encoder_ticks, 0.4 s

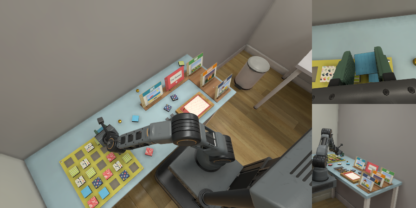R joints -46 36 99 -94 34 -59, 549 353 77, 83 5 -55, 6 -100 0, 38. Torso joints 392. Base. Camera 143 387 920, 34 -37 -86, -68 -73 5
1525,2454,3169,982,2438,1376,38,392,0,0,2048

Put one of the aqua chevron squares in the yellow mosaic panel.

1412,2463,3180,1076,2548,1405,33,392,0,0,2048
